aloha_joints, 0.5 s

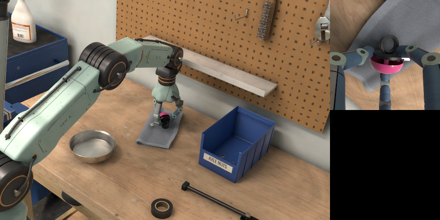R joints -49 52 53 -7 68 -123, 428 502 925, 1 1 -100, -99 11 -1, 39, tips 0 -28 146, 25 14 147, -23 14 146. Torso joints 256. Camera 199 -786 1786, 15 83 -53, 99 -13 8
[-0.850, 0.913, 0.920, -0.124, 1.190, -2.142, 0.28, 0.000, -0.028, 0.146, 0.025, 0.014, 0.147, -0.023, 0.014, 0.146, 0.256]

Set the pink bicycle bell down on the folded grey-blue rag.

[-0.849, 0.918, 0.922, -0.125, 1.182, -2.141, 0.31, 0.000, -0.031, 0.146, 0.028, 0.016, 0.147, -0.026, 0.016, 0.146, 0.256]
